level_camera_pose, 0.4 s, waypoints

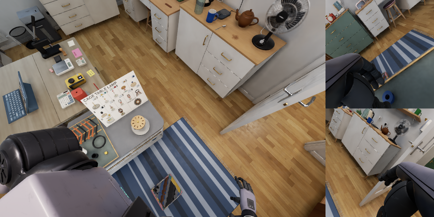R 428 850 -155, 6 97 23, 39 -23 89, 96, tips 15 -12 123, 26 106 124, 5 106 125, -16 106 122, -40 102 103. L -523 965 -67, 1 100 0, -60 0 80, 34, tips 15 -22 124, 23 -71 125, 5 -71 125, -11 -40 66, -27 -38 60. Base. Head 44 67. Camera 1008, 0 92 39, 100 0 0
R607713211506597523539477589096t500500500i500500500m500500500r500500500l500500500 L369741233501600500440500580034t500500500i500500500m500500500r500500500l500500500 B500500500 E500500

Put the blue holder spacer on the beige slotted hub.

L369747233500600500440500580030t500496500i500503500m500503500
